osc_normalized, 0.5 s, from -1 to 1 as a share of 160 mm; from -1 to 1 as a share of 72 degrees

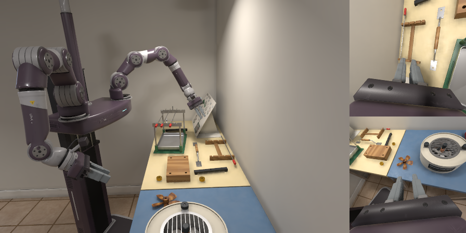R 330 -359 219, 58 49 -64, 65 -76 0, 26. L 516 411 213, 53 -20 -82, -84 -21 -50, 15. Base. Camera 800 -876 631, -33 89 -30, 94 33 -5

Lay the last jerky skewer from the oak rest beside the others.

[0.000, 0.000, 0.000, 0.000, 0.000, 0.000, 0.44, 0.506, -0.125, -0.514, 0.004, -0.026, 0.035, 0.68, 0.000, 0.000, 0.000]
